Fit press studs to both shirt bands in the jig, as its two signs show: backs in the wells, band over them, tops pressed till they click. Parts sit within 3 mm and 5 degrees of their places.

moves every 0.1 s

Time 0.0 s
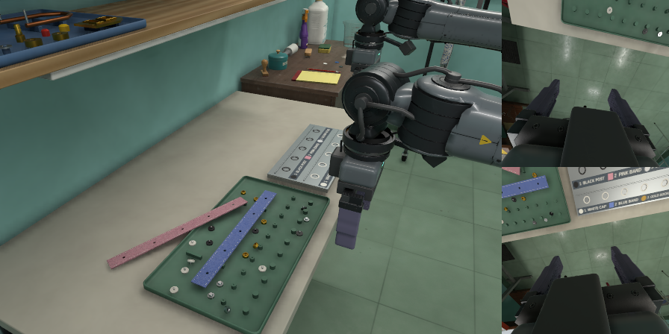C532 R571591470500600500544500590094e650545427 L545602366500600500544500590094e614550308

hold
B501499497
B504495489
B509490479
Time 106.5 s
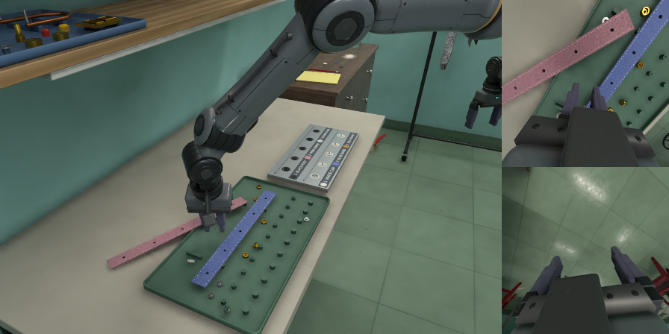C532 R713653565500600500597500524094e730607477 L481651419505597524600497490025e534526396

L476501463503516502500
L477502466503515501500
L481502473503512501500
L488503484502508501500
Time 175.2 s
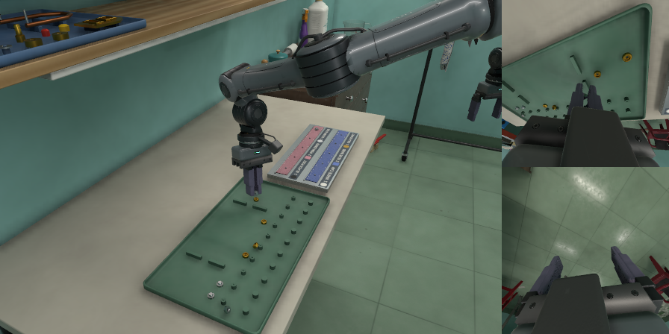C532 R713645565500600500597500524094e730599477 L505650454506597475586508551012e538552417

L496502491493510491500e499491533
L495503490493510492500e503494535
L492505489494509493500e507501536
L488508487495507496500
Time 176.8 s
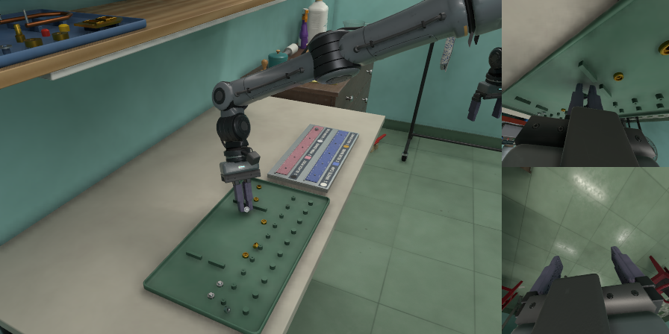C532 R713645565500600500597500524094e730599477 L499658446514591460595500532012e547558449

hold
hold
hold
hold
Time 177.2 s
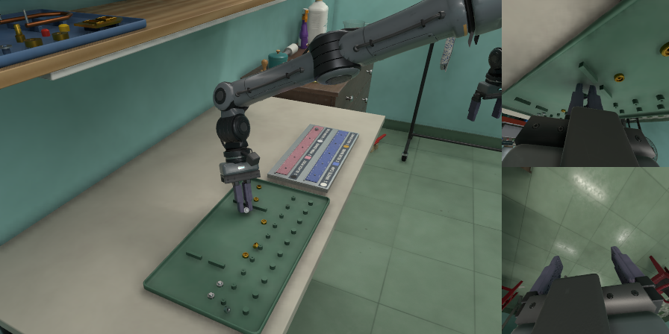C532 R713645565500600500597500524094e730599477 L499658446514591461594500533012e548558449

hold
hold
hold
hold
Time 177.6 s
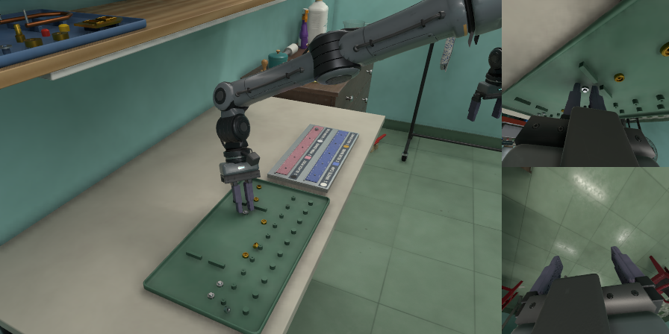C532 R713645565500600500597500524094e730599477 L499658446514591461594500533020e548558449

L504499497500499499500e490495485
L502492499500500500500e482488471
L496486500
L498490500502500501500
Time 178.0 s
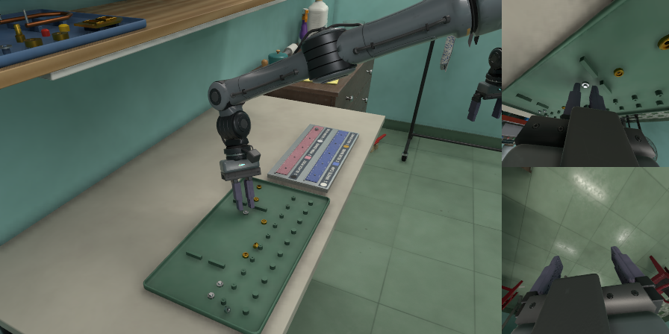C532 R712645565500600500597500524094e730599477 L499655445513591460594500533020e543555441

L502497500508498502500
L500498498512497504500
L498498498515497506500
L500500501517497506500
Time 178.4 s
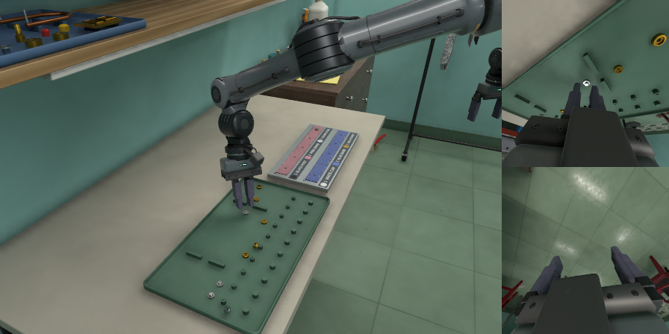C532 R712645565500600500597500524094e730599477 L499653445508597476593501536020e535546419

L501501502517496506500
L501502501516496505500
L501501500512498503500
L501500500508499502500
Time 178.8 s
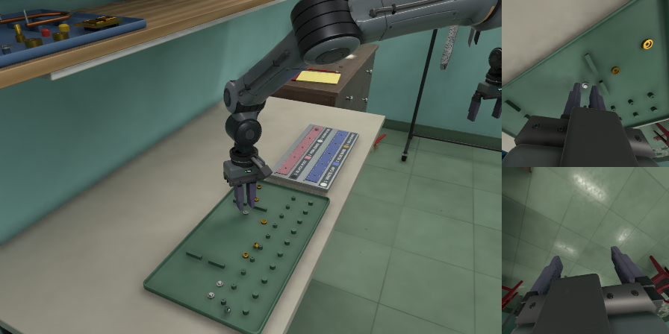C532 R713645565500600500597500524094e730599477 L499654446501600497591501541020e533534405

hold
L501501500
L500501500501500500500
hold
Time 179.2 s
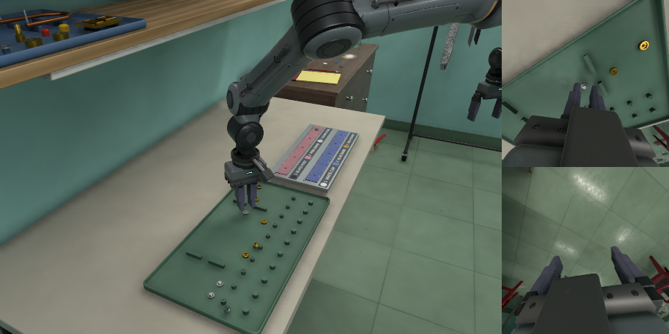C532 R713645565500600500597500524094e730599477 L499654446499600501591500541020e533532404

hold
L500505499
L500509499
L500510499
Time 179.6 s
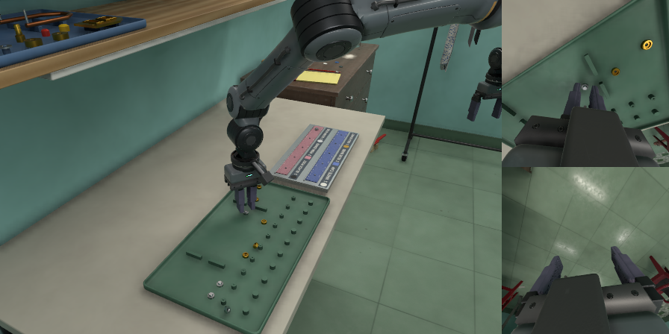C532 R713645565500600500597500524094e730599477 L499656445500600501591500541020e533533404

L499509500
L500507501
L500505500
L500502500
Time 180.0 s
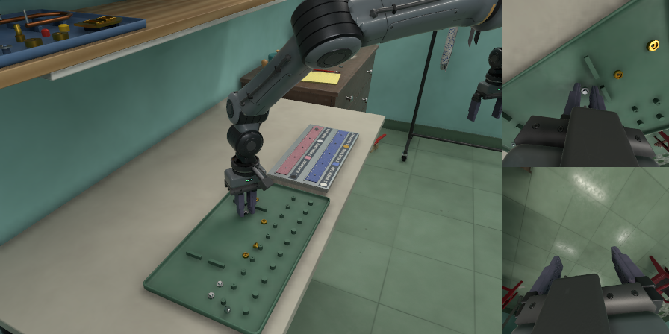C532 R713645565500600500597500524094e730599477 L499659445499600501591500541020e534536405

hold
L500500501500500500488
hold
L500500500
hold
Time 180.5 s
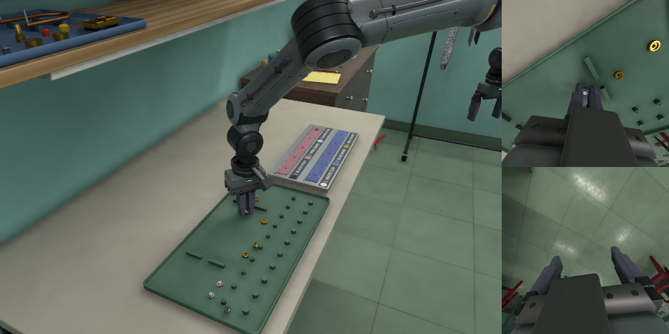C532 R713645565500600500597500524094e730599477 L499659446499600501591500541012e534536405

hold
hold
L500491500500500500495
L501483501
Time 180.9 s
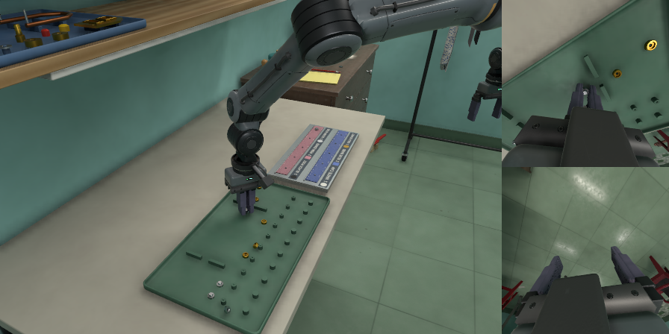C532 R713645565500600500597500524094e730599477 L499657446499600501591500541012e534535404

L505481510500498500500
L512484521500495500500
L519491533500493500500
L524497542500492499500
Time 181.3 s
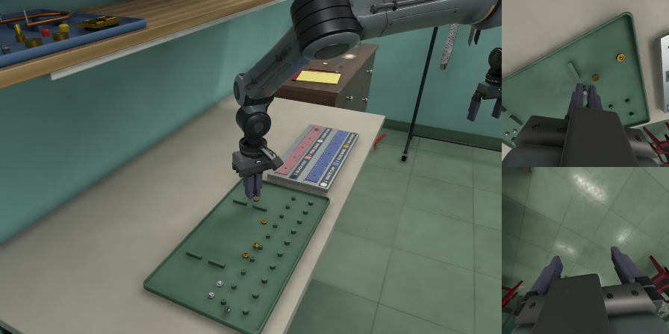C532 R713645565500600500597500524094e730599477 L505651457499600501587500548012e533533405

L526500546500491499500
L525500546499491500500
L525500546499491500500
L526500546500491500500
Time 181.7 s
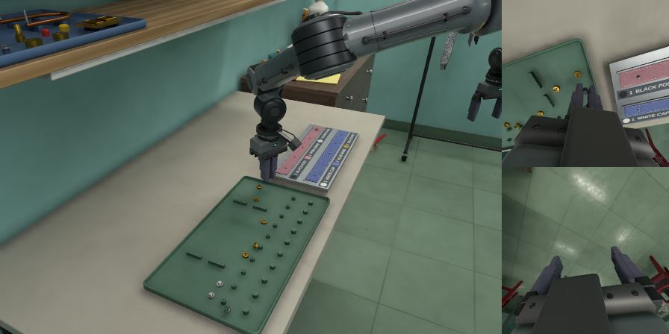C532 R713645565500600500597500524094e730599477 L516651478500600501580500560012e535544414

L526500545500491500500
L525500545500491500500e510519532
L525500546500491500500e511515537
L525499546500491500500e514516537
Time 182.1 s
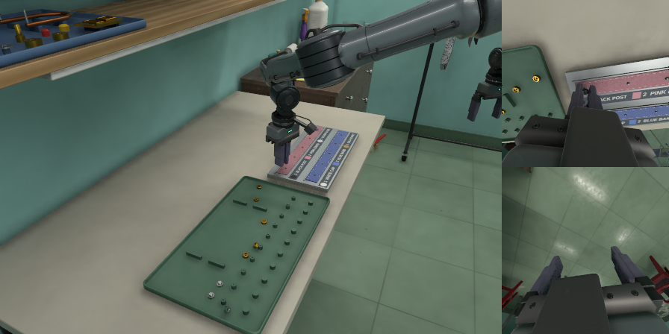C532 R713645565500600500597500524094e730599477 L527651498500600501571500571012e539553429

L526499546500491500500e517516538
L526500545500491500500
L525500546500491500500
L525500546500491500500
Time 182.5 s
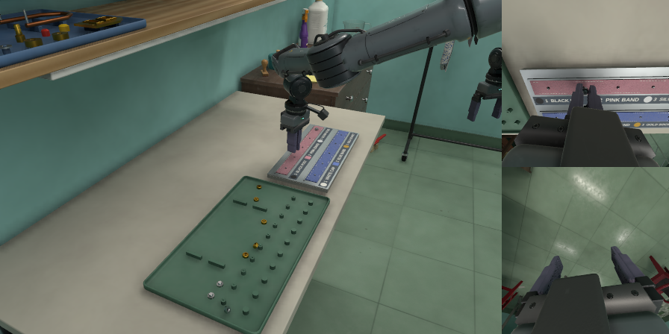C532 R713645565500600500597500524094e730600477 L538651519500600501560500580012e547559447

L525500545500491500500
L525500545501491501500
L525500544501492501500
L523501541500492500500
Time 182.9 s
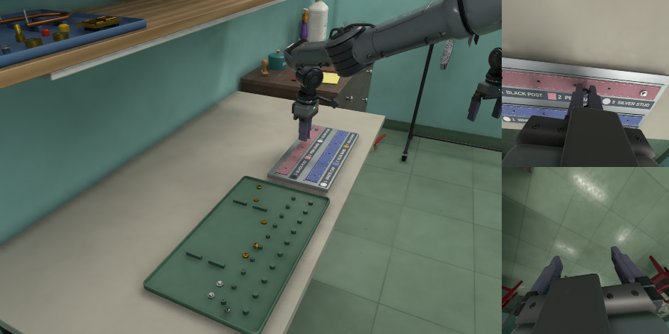C532 R713645565500600500597500524094e730600477 L549651539500600501549499587012e560559467

L517503532500494500500
L512504522500496500500
L506504512
L503503506500499500500
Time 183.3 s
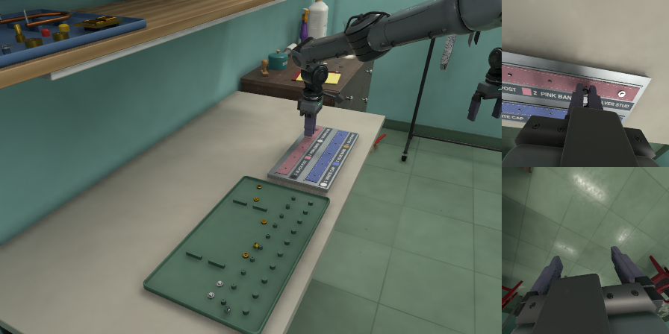C532 R713645565500600500597500524094e730600477 L553652548500600501544500590012e575555482

hold
L500500501
hold
hold
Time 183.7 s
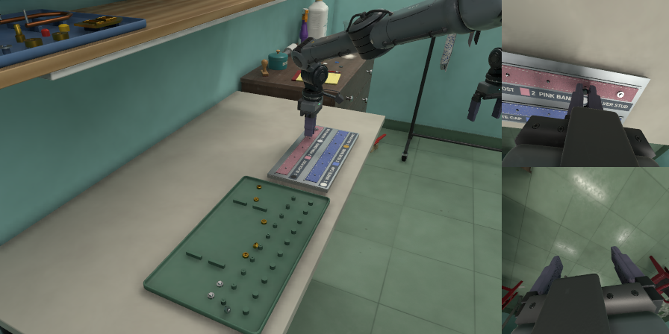C532 R713645565500600500597500524094e730600477 L553652548500600501544499590012e577554484

L500504499
L500507498
L500506498
L500504499500500500510
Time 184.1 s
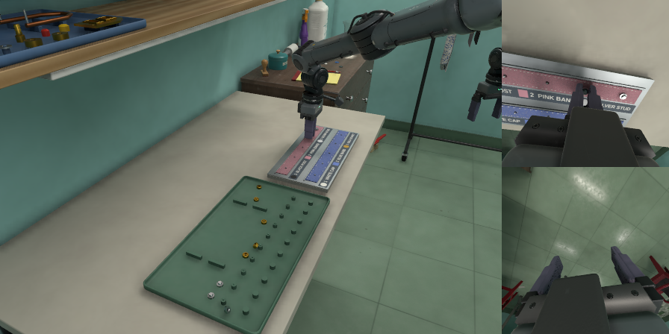C532 R713645565500600500597500524094e730600477 L554655547500600501544499590012e578554485

L500502500500500501506
hold
hold
hold
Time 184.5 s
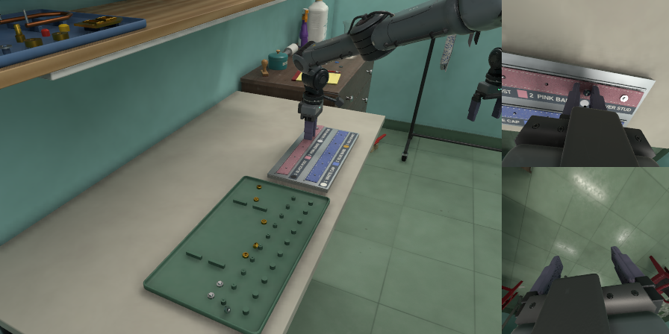C532 R713645565500600500597500524094e730600477 L554655547499600501544500590021e578555484

hold
hold
hold
L500494501500498499500
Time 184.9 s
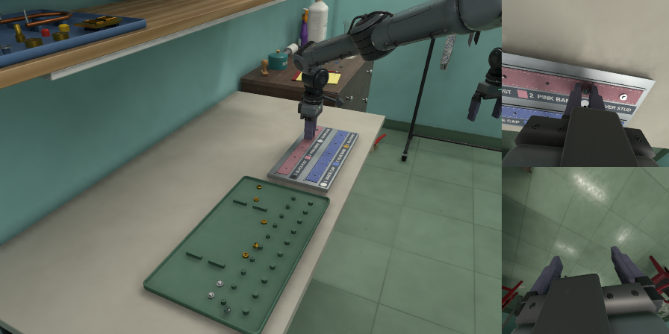C532 R713645565500600500597500524094e730600477 L554655547499600501543500590018e578555484

L500490501500495499500
L500492501500490500500
L500498499500485500500
L501500499500482500500
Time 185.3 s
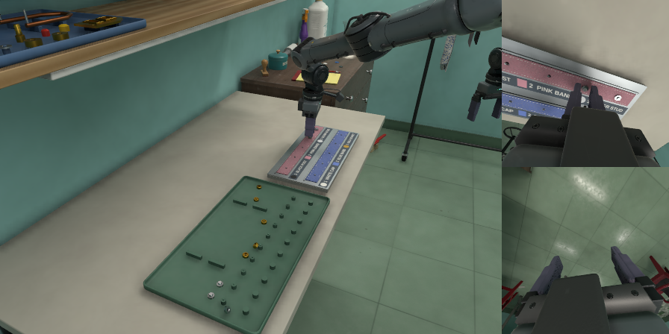C532 R713645565500600500597500524094e730600477 L554652548500600501526499596018e575555482

L501500500500481500503
L500500501500482500500
L500500501500482500500
L501499500500482500500
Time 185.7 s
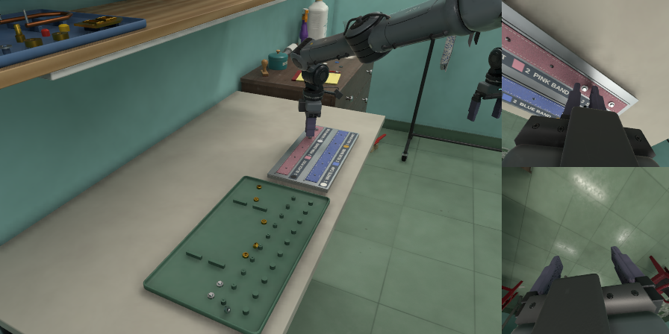C532 R713645565500600500597500524094e730600477 L554652548499600501498499600021e575555482

L501500500501482500500
L500500500501482500500
L500500500500482499500
L500500500500483499500e500505497
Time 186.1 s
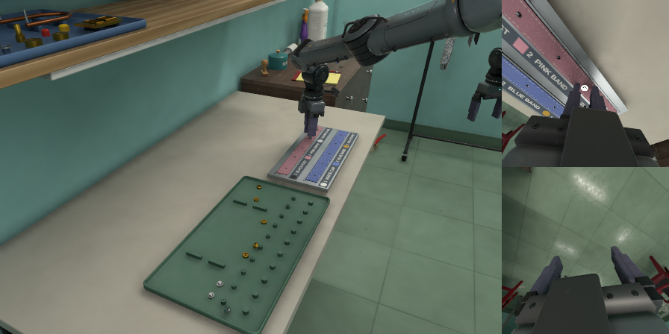C532 R713645565500600500597500524094e730600477 L554652548500600501470499595021e574556481

L501500501500483500500e498509493
L500500500500482500500
L500500501500483500500e500508495
L500499501500488500500
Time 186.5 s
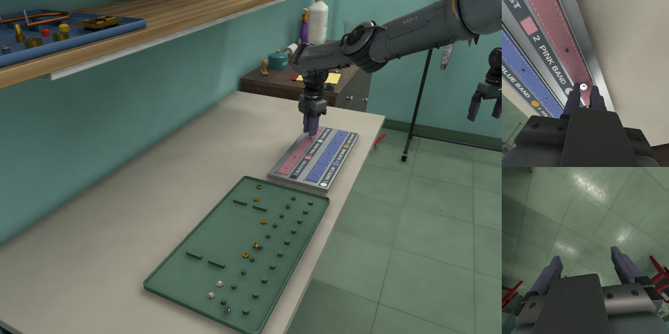C532 R713645565500600500597500524094e730599477 L554652548500600501447499585021e573560478

L500501499500493500500
L499500500
hold
L500500501500500500500
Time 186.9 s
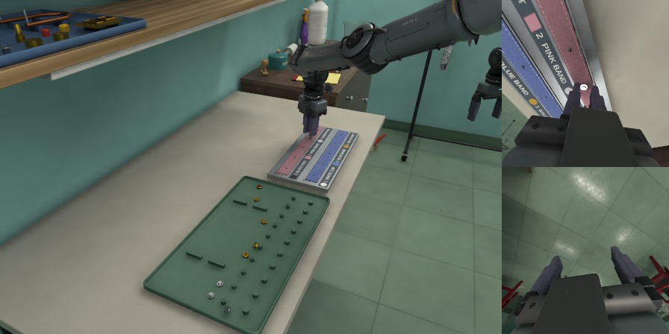C532 R713645565500600500597500524094e730599477 L554652548499600501444499583021e573561478

hold
hold
L501504500e501506497
L501508499
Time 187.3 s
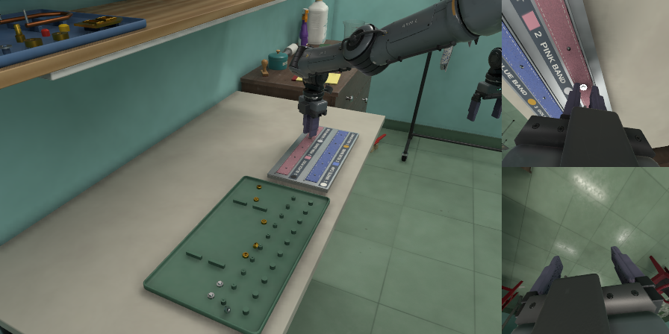C532 R713645565500600500597500524094e730599477 L554653548500600501443499582021e574562478

L501509498
L500505500
L500502501
hold
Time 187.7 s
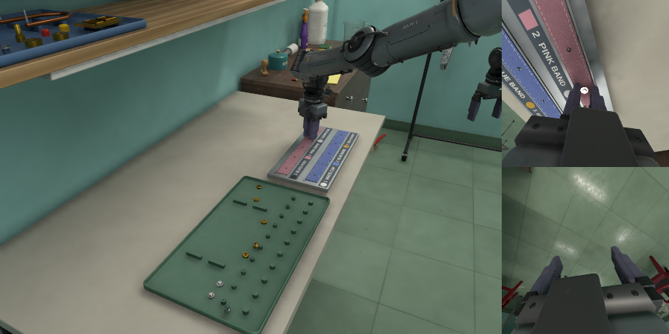C532 R713645565500600500597500524094e730599477 L554655548500600501444499583021e574562478

hold
L500500500500500500487
hold
hold
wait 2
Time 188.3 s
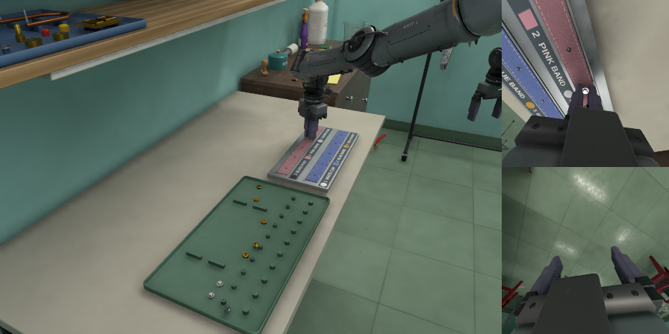C532 R713645565500600500597500524094e730599477 L554655548500600501444499583012e575562478

hold
hold
L500500500500500500495
hold
L500500500500500500504
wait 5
L500495499500502500500e497505494
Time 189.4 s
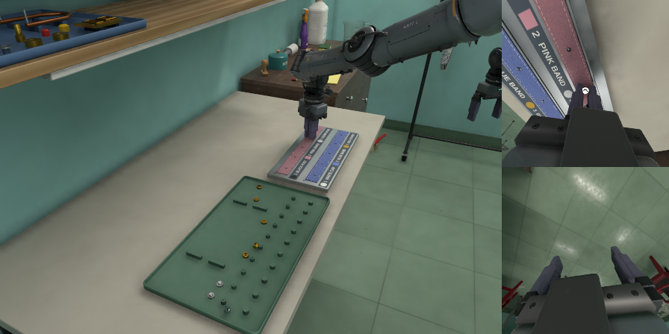C532 R713645565500600500597500524094e730599477 L554655548500600501444499583012e575562478

L499490499500505500500e496506492
L499493499500510500500e497503496
L500498500500516500500e499500500
L500499500500518500500
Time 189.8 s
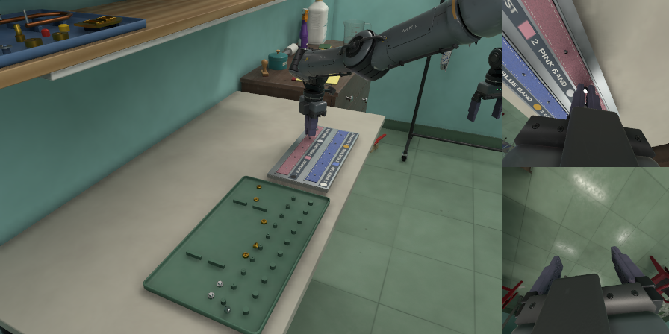C532 R713645565500600500597500524094e730600477 L554652548499600501457499590008e573564476

L500499500500518500500
L500500500500518500500
L500500499500518500500
L500500500500518500500
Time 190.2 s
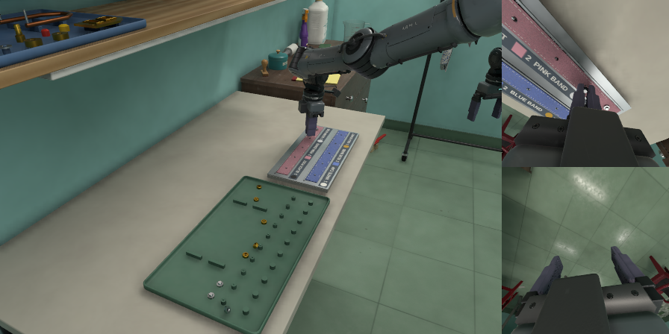C532 R713645565500600500597500524094e730599477 L554652548500600501484499599008e573563476

L499500500500518500500
L500499500500518500500
L500499500500517501500
L500500500500517501500
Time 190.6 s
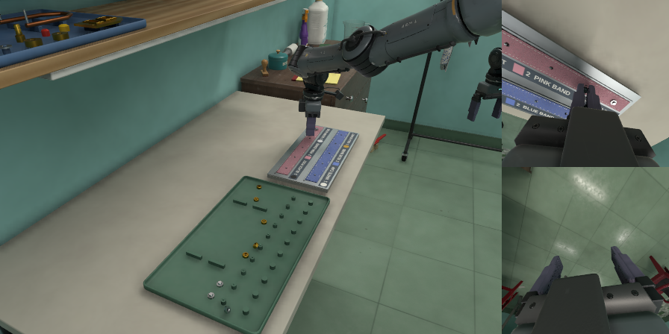C532 R713645565500600500597500524094e730599477 L554652548499600501511499599008e573562477

L500500500499518500500
L499500500499518500500
L499500500500516500500
L500500499500511500500
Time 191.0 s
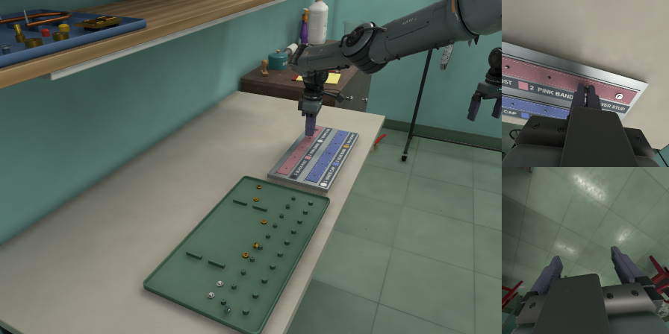C532 R713645565500600500597500524094e730599477 L554652548500600501537500593008e573560478

L500500499500507500500
hold
L500500500500501500500
L500500500
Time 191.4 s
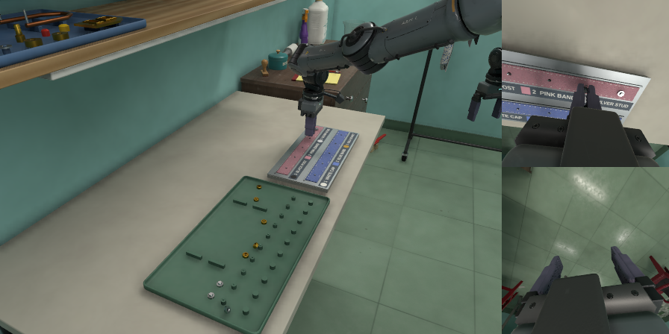C532 R713645565500600500597500524094e730599477 L554652548500600501543500590008e573560478

hold
hold
L501502501
L503504501
L503504501
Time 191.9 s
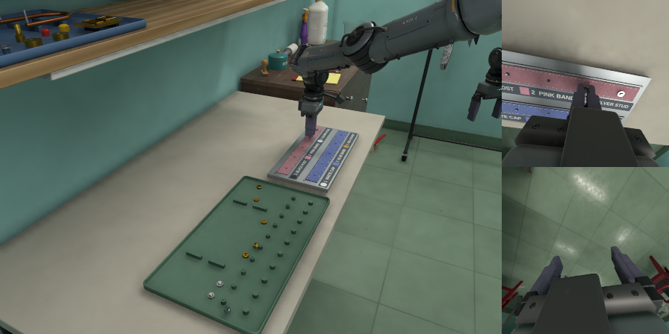C532 R713645565500600500597500524094e730599477 L554653548500600501543500590008e573560478

L501504500500500500510
hold
hold
hold
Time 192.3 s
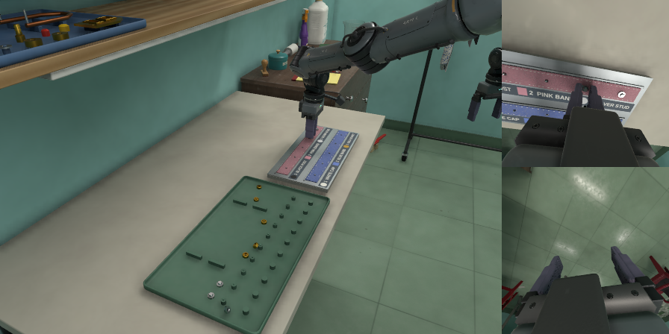C532 R713645565500600500597500524094e730599477 L555654548500600501543500590018e574561478

hold
hold
L499498501
L499497501500500500482
L499497501
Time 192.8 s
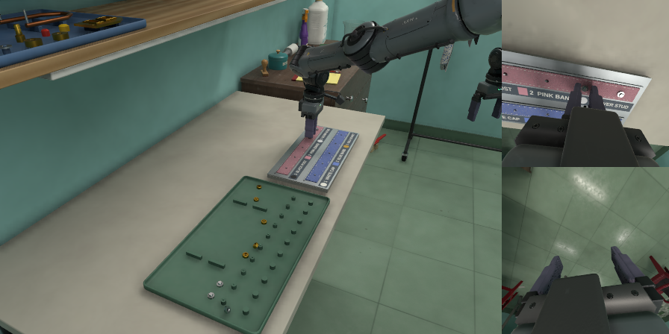C532 R713645565500600500597500524094e730599477 L554653548500600501543499590018e574560479

hold
hold
hold
hold
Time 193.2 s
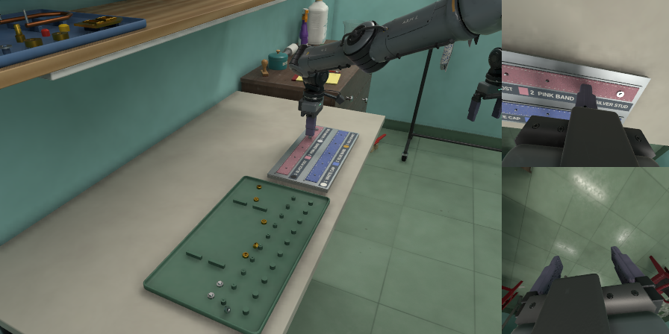C532 R713645565500600500597500524094e730599477 L554653548500600501543500590000e574560479

L500501500
L500504500
L500506500
L501507499
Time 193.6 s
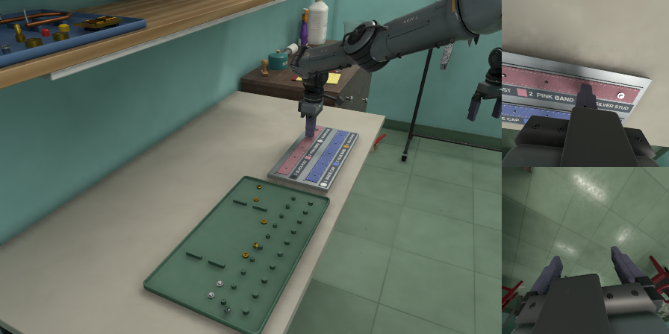C532 R713645565500600500597500524094e730599477 L554654548500600501543500590000e574560479

L501510499
L501513498
L501515496
L502516496
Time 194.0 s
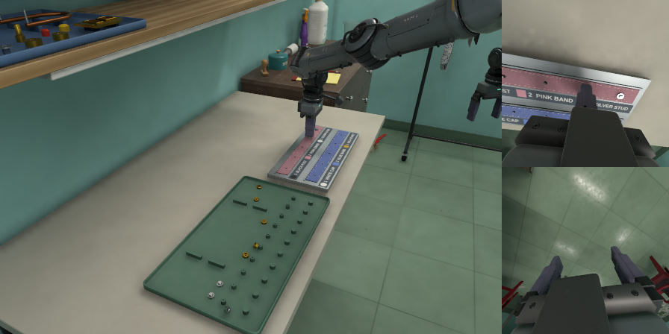C532 R712645566500600500597500524094e730599477 L554654549500600501544499590000e575559480

hold
hold
L502507496
L501498494
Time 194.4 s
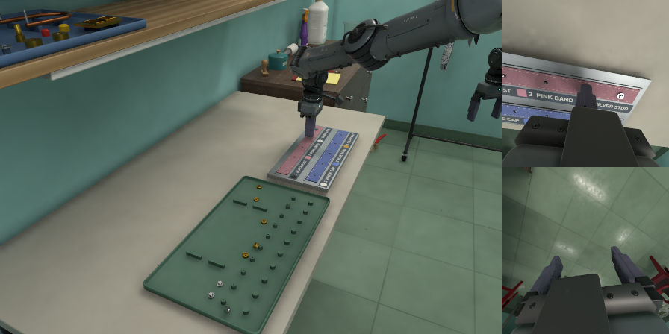C532 R712645566500600500597500524094e730600477 L554654548500600500543500590000e575559480

L497493485
L489489475500500500510
L482491463500500500506
L480497455500500500507
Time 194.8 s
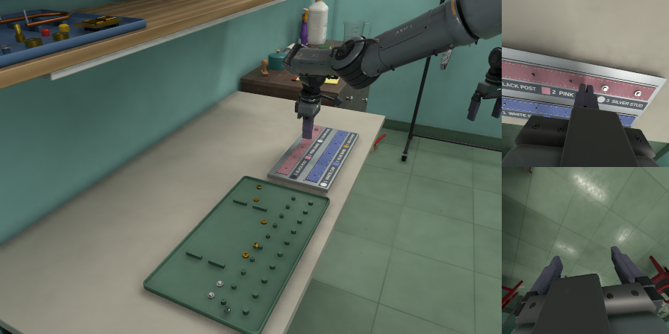C532 R712645566500600500597500524094e730600477 L549650535499600501543500590009e565566467

L480501451
L479501451e471504453
L478500452500500500506e468493453
L478500453e468485455
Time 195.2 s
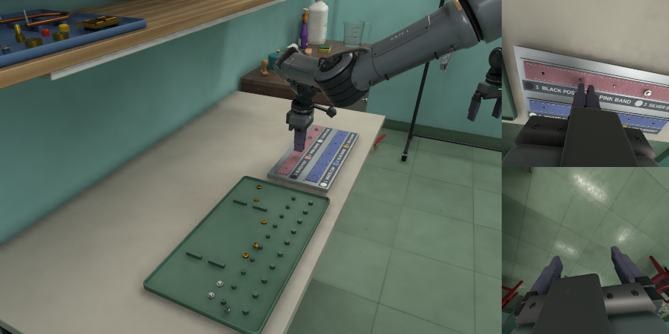C532 R713645565500600500597500524094e730599477 L540650514499600501543500590006e552568445

L479501452e470479456
L479501452500500499503e472474458
L479500452e477474459
L479500452
